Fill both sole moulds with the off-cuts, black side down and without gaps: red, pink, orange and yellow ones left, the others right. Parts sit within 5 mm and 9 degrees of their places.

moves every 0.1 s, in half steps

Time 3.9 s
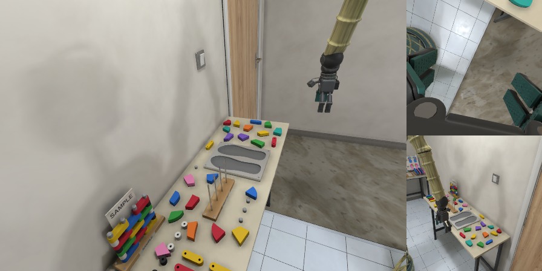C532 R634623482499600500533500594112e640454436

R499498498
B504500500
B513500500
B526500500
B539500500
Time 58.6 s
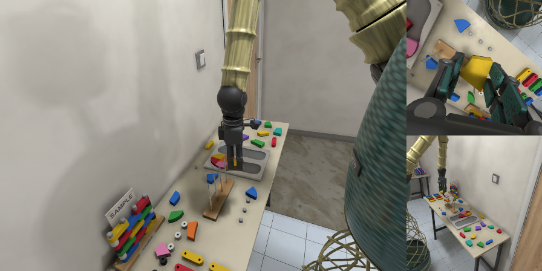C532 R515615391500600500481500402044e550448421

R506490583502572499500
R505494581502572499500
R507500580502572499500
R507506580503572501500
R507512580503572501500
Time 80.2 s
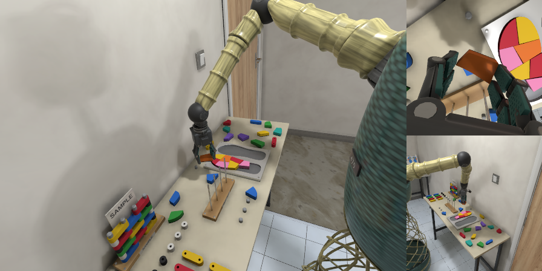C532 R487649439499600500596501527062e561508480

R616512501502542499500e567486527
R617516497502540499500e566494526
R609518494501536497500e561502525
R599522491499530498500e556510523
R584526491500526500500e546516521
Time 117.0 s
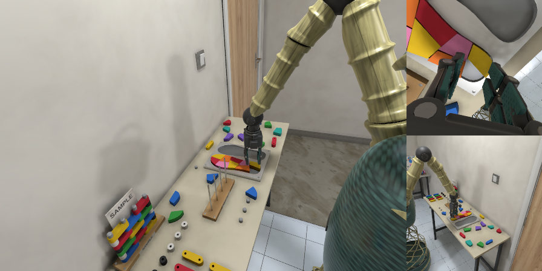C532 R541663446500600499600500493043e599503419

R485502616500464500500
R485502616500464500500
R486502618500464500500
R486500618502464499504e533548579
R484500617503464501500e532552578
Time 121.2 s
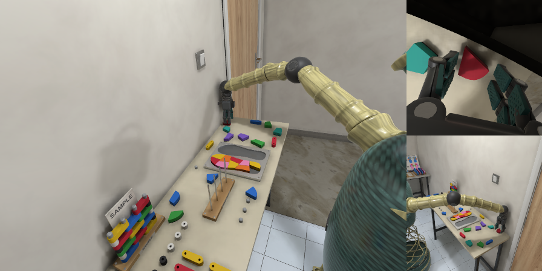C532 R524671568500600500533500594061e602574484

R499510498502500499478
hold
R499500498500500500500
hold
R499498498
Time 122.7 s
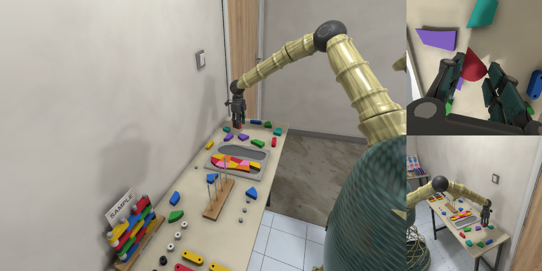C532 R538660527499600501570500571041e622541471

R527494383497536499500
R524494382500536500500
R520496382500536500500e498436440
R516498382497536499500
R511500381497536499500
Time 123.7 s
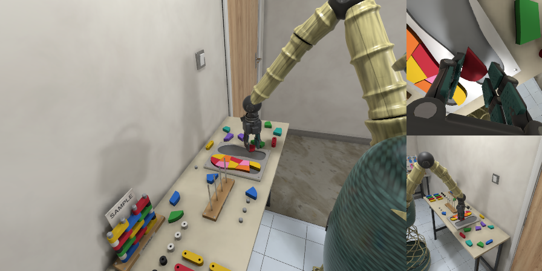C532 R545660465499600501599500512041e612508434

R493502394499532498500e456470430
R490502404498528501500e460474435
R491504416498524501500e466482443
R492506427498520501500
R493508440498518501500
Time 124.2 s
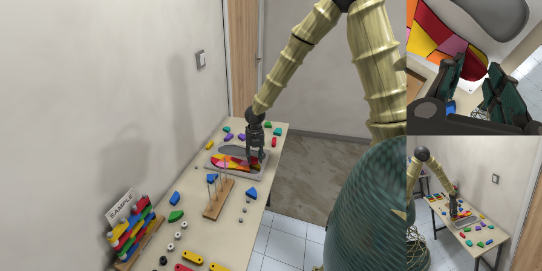C532 R544661441500600501599500488041e601502416

R494508452498514501500
R496508467500510500500
R498510477500506500500
hold
R498502496
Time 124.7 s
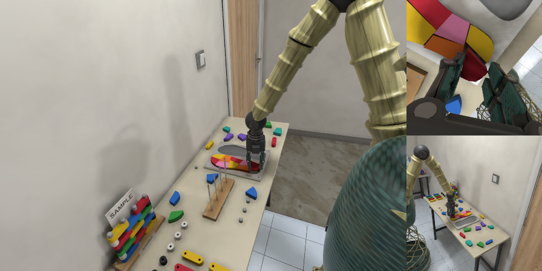C532 R543663435500600501598500482041e596501410

R500500500498500501500
hold
hold
R498510501500502500500
R499520503
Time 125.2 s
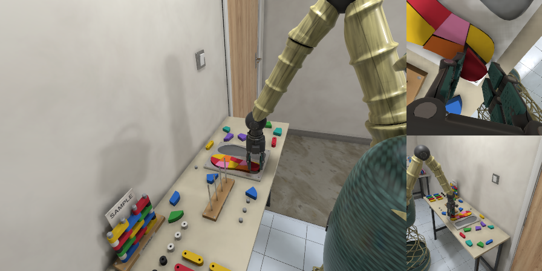C532 R543664435499600500598501481041e596501411

R498520505
R499516507
R500512504
R498512501
R497510499
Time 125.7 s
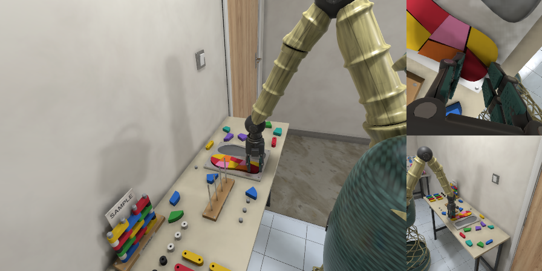C532 R542669436500600500598500481041e592504413

R499506498
hold
R502500499500500500512
hold
hold
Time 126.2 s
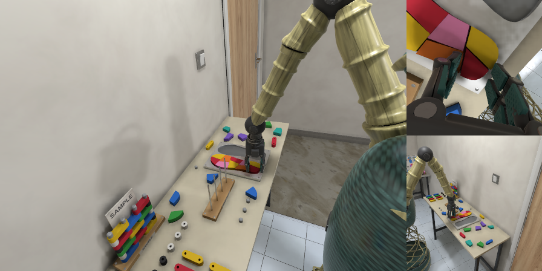C532 R543669436500600500598500481053e591504413

hold
R497496499
R492476501
R478456505
R444452516e508494494
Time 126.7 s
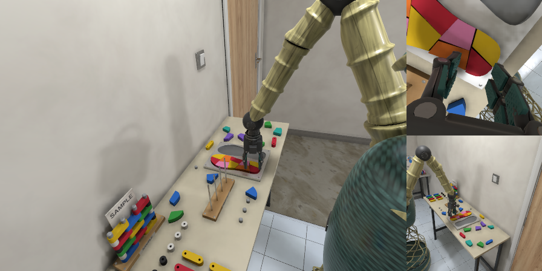C532 R539663437499600500598501481053e594502411

R405462527e478510505
R378474532e453524512
R372484528500500500503e440532513
R373488519e432536510
R370490512500500500503e428540505
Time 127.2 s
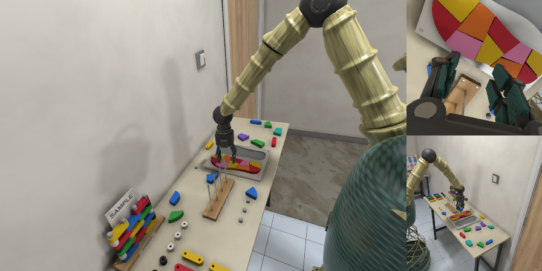C532 R510657443500600500598500481056e582509414

R368494499e426540496
R369498481501498502500e424540486
R378498457e427536473
R387500438501500502503e431532463
R399502415e438528449
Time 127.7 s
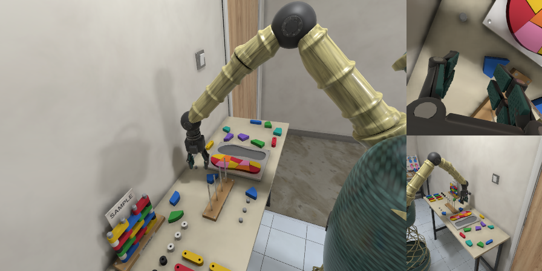C532 R474656434501600500598499481061e561519409

R413504401e445522439
R430506391e453516433
R441506386501498502503e459512433
R452510390e468512442
R463512401e477514473
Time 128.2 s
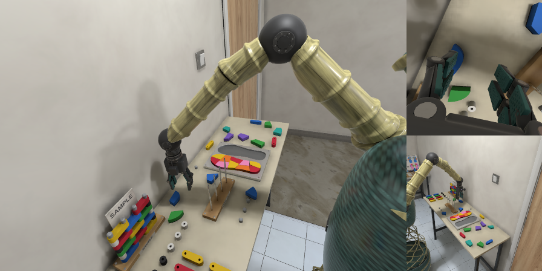C532 R458658408501600501598499482064e548524391

R471514414e486516504
R474516426e485516505
R480520439e484518503
R485520452e485516506
R493520468e488514507
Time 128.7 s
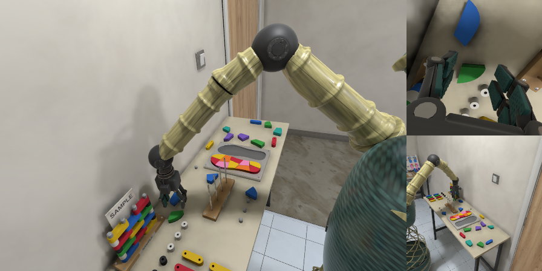C532 R451663388500600501598500482064e544529391

R495518485
R499512492
hold
hold
hold
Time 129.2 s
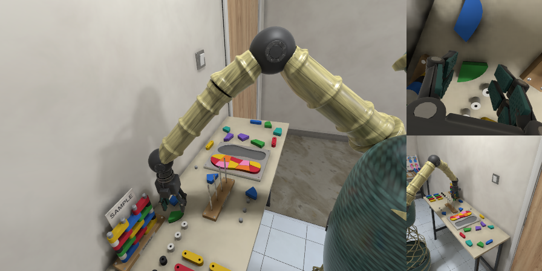C532 R451665387500600500598500482064e542530391

hold
hold
R502514504500502500497e497510517
R502528505e492518532
R502536505500502500500e489522525
R501532502
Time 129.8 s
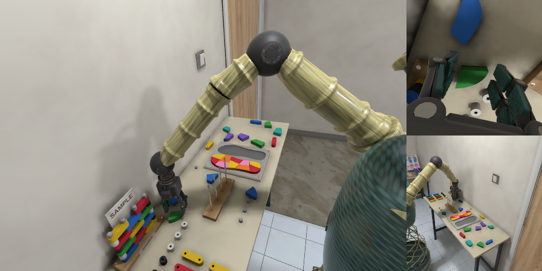C532 R451669387500600500598500481061e541533395

R501522497
R499512498500500500479
R500506500
hold
hold
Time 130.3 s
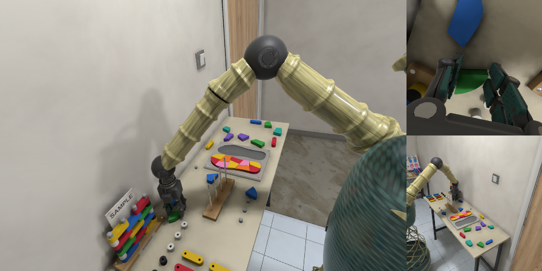C532 R451673387500600500598500481044e539535395

R500496500
R500474500
R502448504500498500500
R513444520500484500500
R524456540500466500500e539478555
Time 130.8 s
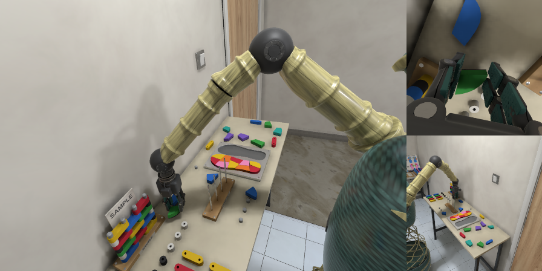C532 R453665389500600500599500485042e544531397

R534474562500448500500e543488584
R540486576500438500500
R545492578499434498500
R545492578499432498500
R544494581499432498500e556514602
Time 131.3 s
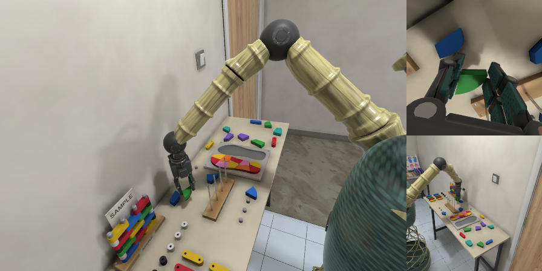C532 R463660408500600500591500541042e557529421

R544496581499432498500e558520601
R546500580499432498500e559522594
R545498578500432500500e560524587
R545498578500432500500e563528584
R546500580500432500500e564532581
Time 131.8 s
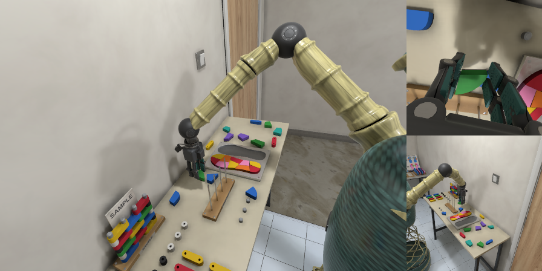C532 R475660430499600500549500587042e574535446

R544502581499432498500e564534577
R544500579499432498500e564536570
R545502578500432500500e567536567
R545500578500432500500e567536562
R545500578500432500500e567538558
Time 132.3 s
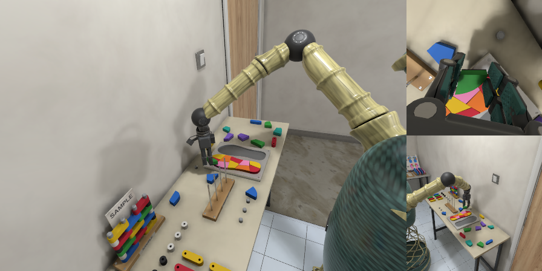C532 R487660451499600500487500599042e592545465

R545504578499432498500e565540552
R545504576499432498500e562542547
R543502577500432500500e562540542
R541504574500436500500e558536538
R538506566500442500500e549534531
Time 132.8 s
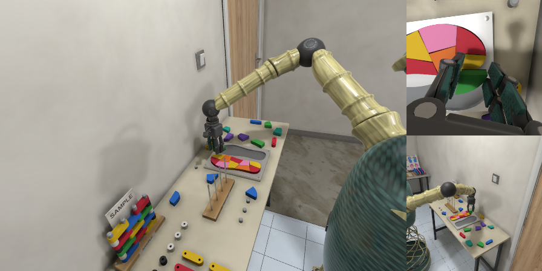C532 R499661473500600499431500572042e609556478

R531506556500450500500e542530525
R528504549502456499500e535526520
R523506538502464499500
R518508531500472500500
R512508523500480500500
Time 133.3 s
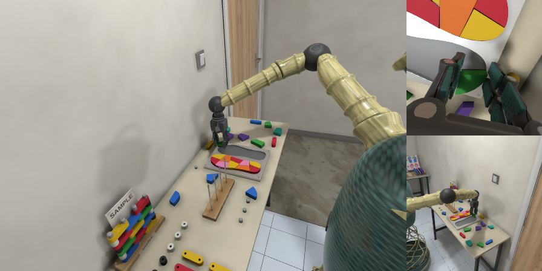C532 R506662485500600500409500541042e618563483

R509508516500488500500
R505506507502494499500
hold
hold
hold
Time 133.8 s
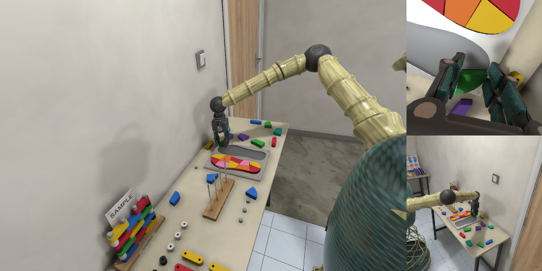C532 R507664487500600500407500536042e619564484

R497506499
R495514498
R496516500
R497514499
R499514498
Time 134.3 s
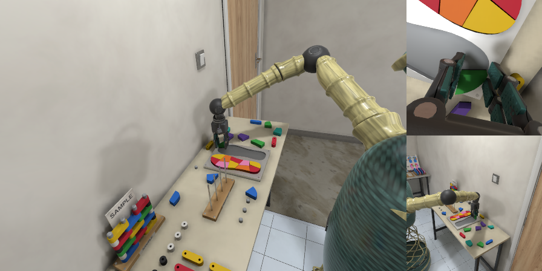C532 R507667487500600500407500536042e618565484

R499514498
R500514500
R499512503
R499508503
hold
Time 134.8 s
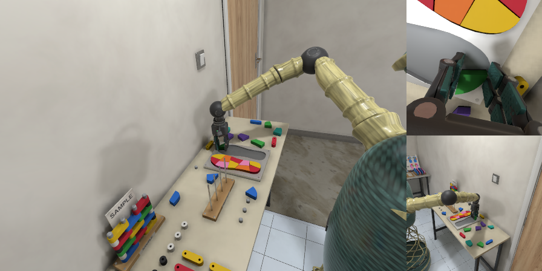C532 R506670488500600500407500536042e617566485

R500502500
R500502500500500500512e504508505
hold
hold
hold
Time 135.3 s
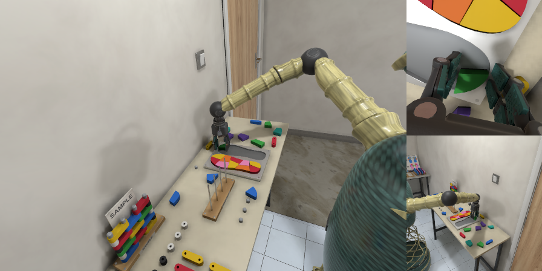C532 R506671488500600500407500536054e617567485

R498494496
R500476496
R505460487500502500500
R515462454500510500500
R524476420500516500500e521470488
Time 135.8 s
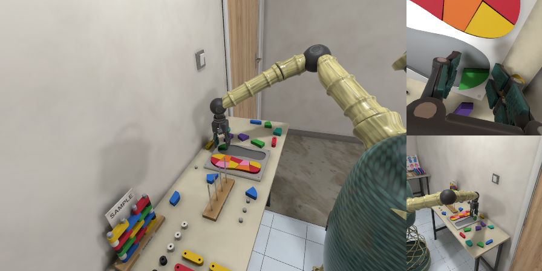C532 R508665484500600500408500539054e619563484

R531486397500520500500e520470487
R535492386500524500504e515466485
R537494381500524500500e507462482
R534496380500524500505e500462480
R535498382499524498500e493462479
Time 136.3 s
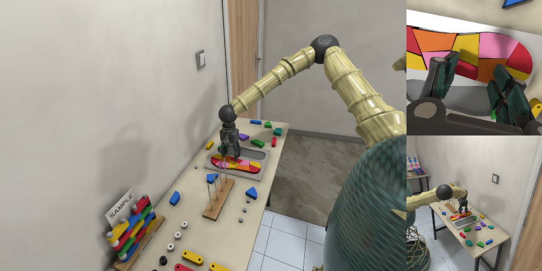C532 R517663454499600501418499557059e622553479

R537500381497524499500e487462475
R536500384497524499500e484462474
R535500386499522498504e476462471
R532500394500520500500e472464471
R530502404498520501500
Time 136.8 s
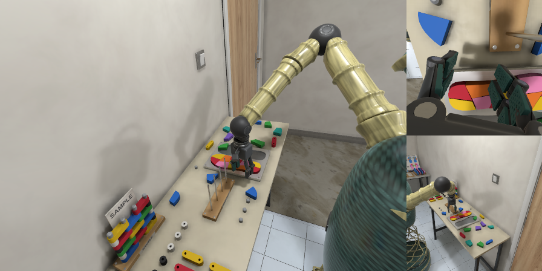C532 R527663424500600501432499573063e617542471

R525502417497518499500
R520504428497514499500
R517504440498512501500e475482478
R514504452500510500503e478488484
R509506466500506500500e479492487
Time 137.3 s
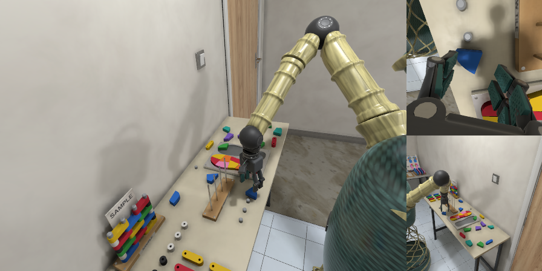C532 R533664406500600501442499581064e609535464

R507508475497504499500e483496492
R503506488e492500497
Re498502501
R500500500500500500500
hold
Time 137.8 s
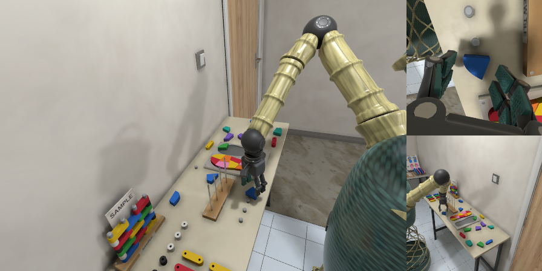C532 R534665402500600500443500582066e607534463

hold
hold
R500512500500502500495
R499526498
R499532498
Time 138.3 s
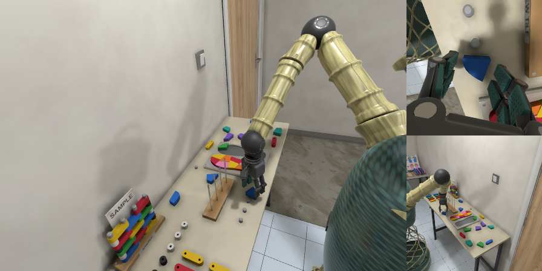C532 R534668402500600500444500583061e605535462

R500528500e479512503
R500520500e486512504
R500512500500502500479e492506501
Re497502499
hold
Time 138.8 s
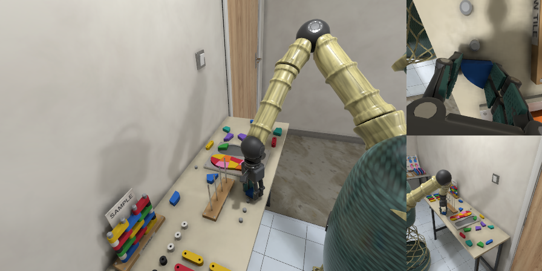C532 R534672402500600500445500583047e602537463

R500502500
R500496500
R500474500
R501450502500502500500
R501446522501518502500e554482504
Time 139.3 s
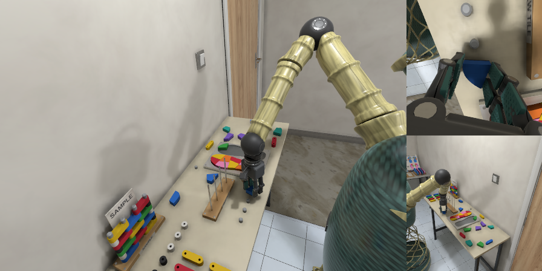C532 R534667403500600500445500584043e606534462

R500456546500536500500e560488508
R499472568500554500500e558492507
R499484581502564499500e552492503
R498490584502568499500e545492502
R496492585500570500500e535492500
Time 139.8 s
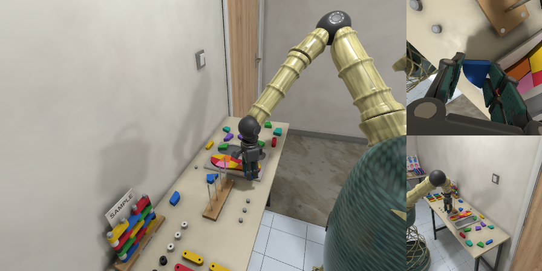C532 R534660420500600500492500600042e621532464

R491494585502570499500e524490496
R489496584502570499500e514490492
R484498582502570499500e505490491
R479498581503572501500e493488490
R474500579502572499500e484488488
